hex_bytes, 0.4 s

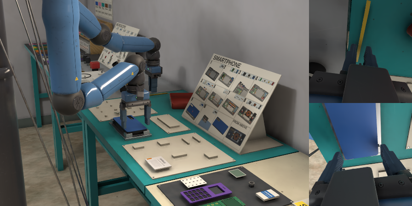R -71 536 1420, 0 100 0, 91 0 41, 84. L -9 557 1955, -1 100 -1, 39 -1 -92, 20. Base. Camera 585, 0 31 95, 100 0 0

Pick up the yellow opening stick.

8008008008008008001B47F77FB80F800800800C97800800800
